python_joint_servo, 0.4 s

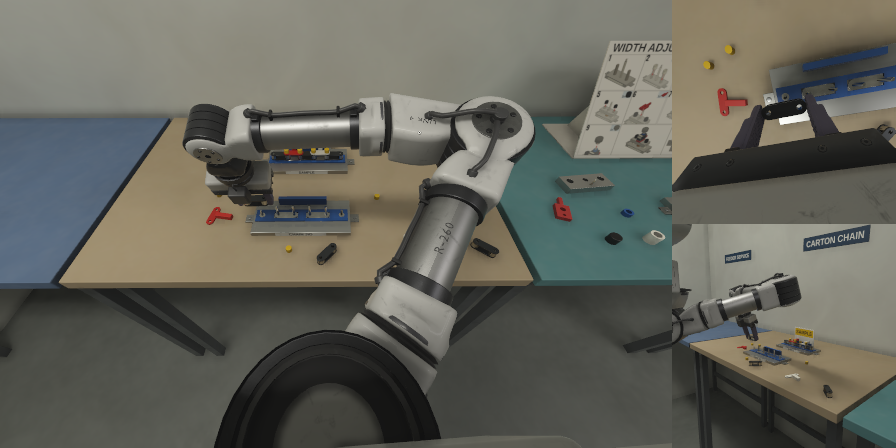R joints 42 106 -83 126 87 -84 -93, 666 150 83, 34 -1 -94, -2 -100 0, 56. Torso joints 574. Camera 246 -5 509, 62 -4 -78, -6 -100 0
arm.servo_j([0.729, 1.856, -1.456, 2.194, 1.521, -1.472, -1.616])
arm.gripper.move(0.056)
torso.move(0.574)

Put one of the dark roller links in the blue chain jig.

arm.servo_j([0.765, 1.832, -1.489, 2.196, 1.483, -1.465, -1.626])
arm.gripper.move(0.046)
